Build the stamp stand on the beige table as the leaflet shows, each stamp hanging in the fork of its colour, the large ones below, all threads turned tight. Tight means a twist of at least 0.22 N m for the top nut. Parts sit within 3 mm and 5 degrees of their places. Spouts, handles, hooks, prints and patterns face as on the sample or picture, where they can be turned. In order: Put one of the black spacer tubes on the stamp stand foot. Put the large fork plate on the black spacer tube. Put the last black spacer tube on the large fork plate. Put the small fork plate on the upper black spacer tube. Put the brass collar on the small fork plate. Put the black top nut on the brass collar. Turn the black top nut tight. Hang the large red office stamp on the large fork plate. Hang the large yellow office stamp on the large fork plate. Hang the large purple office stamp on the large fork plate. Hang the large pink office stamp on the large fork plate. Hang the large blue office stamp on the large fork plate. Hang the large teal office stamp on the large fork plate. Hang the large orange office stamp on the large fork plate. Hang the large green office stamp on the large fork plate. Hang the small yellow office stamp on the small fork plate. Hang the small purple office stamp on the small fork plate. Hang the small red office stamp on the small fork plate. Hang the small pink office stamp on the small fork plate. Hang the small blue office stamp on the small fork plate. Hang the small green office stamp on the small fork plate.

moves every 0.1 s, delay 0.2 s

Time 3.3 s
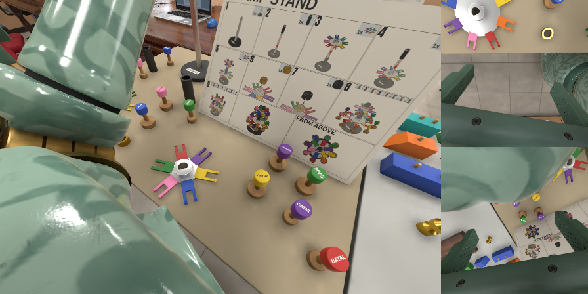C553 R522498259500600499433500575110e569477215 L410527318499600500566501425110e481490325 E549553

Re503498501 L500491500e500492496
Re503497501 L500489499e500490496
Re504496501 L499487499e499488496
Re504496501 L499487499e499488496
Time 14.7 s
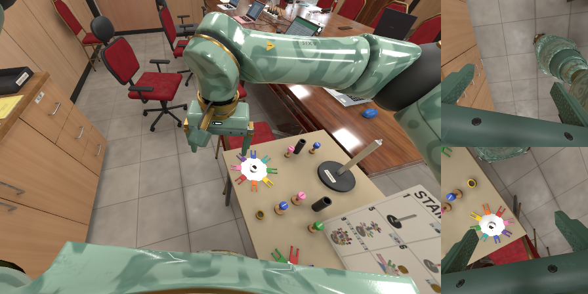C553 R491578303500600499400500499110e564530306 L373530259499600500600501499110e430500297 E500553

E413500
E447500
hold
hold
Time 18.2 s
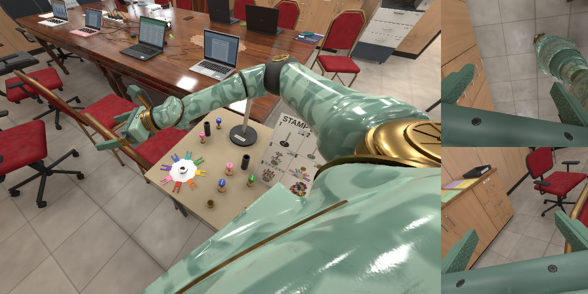C553 R417588331404527499503514599110e538550341 L379530178500600500581501559110e403500243 E463553

R560554568490540486500
R566551558492537485500
R568546546493533485500
R568541536494530485500e513502499
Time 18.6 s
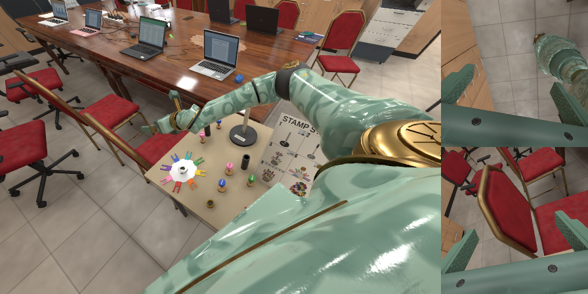C553 R439611362425548545561523576110e546554341 L379530178499600500581501559110e403500243 E463553

R564535526496526486500e510501499
R559528520497522487500
R551522513497518488500
R542516509498514490500
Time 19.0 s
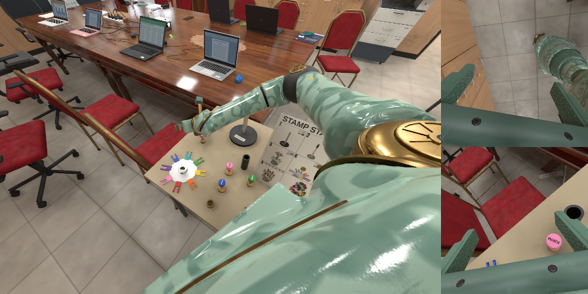C553 R467627376459564565589512543110e552556340 L379530178499600500581501559110e403500243 E463553

R532512505499511492500
R521507503499507495500
R511503501
R504501500500501499500
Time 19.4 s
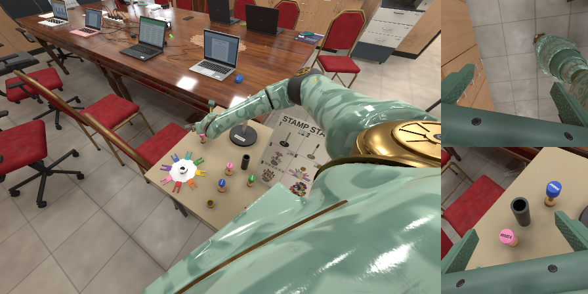C553 R483634380481570569597501526110e556557339 L379530178499600500581501559110e402500243 E463553

hold
hold
hold
hold
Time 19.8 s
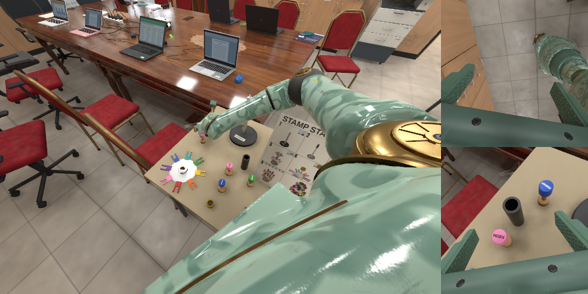C553 R485635380483571569597500524110e556557339 L379531178499600500581501559110e403500243 E463553

R499502504500501500460
R497507509500501500460
R494513515500501500462
R493518519
R494520521
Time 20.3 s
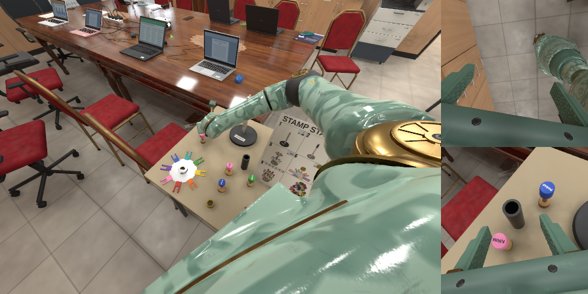C553 R484637383484571569597500523070e555558339 L379531178499600500581501559110e402500243 E463553

R496519519
R497513513
R498507507
R500503503
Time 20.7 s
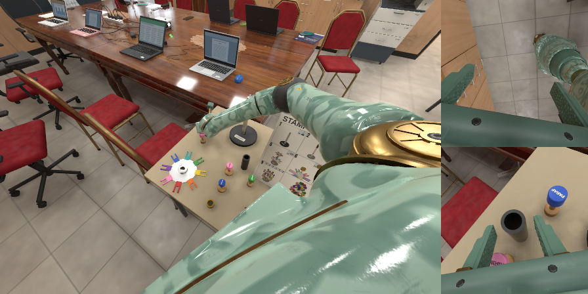C553 R481645391484571569597500522054e548563338 L379530178499600500581501559110e403500243 E463553

hold
hold
R500499499500500500466
hold
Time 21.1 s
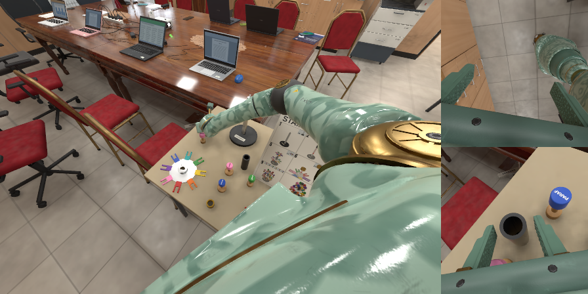C553 R481646392484571569597500522054e546564338 L379531178499600500581501559110e403500243 E463553

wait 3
R500500500
hold
hold
R501495500
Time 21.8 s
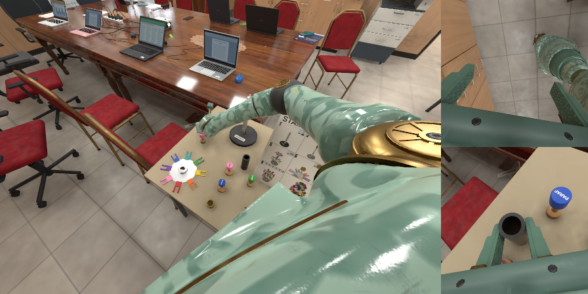C553 R481646392484571569597500522031e546564338 L379531178499600500581501559110e403500243 E463553

R501489500e503491503
R501477500e507484506
R503466500500502500500
R511457502500506500500
R519451503500509500500
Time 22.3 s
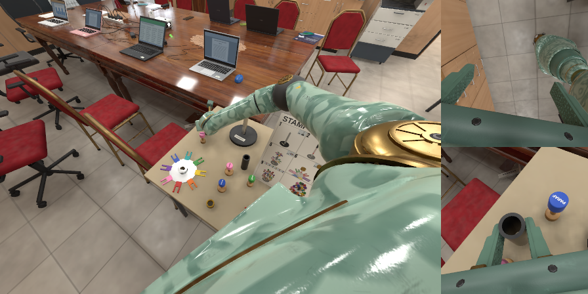C553 R481642392484571569597500523031e547560339 L379530178499600500581501559110e403500243 E463553

R526449504500512500500
R530448505500515500500
R532449505500516500500e521475500
R533448505500517500500e520474499
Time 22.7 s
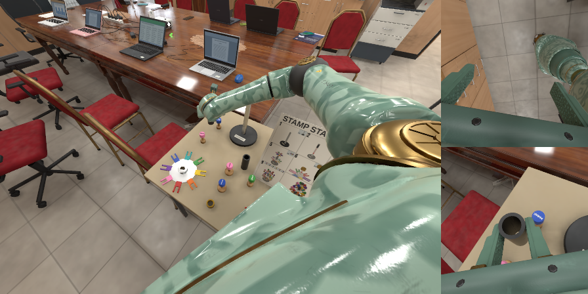C553 R488622393492571570599500511031e557550341 L379530178499600500581501559110e403500243 E463553

R533448505500517500500e518476498
R532448505500516499500e517478497
R531449504500516499500e513479497
R530453504500515500500
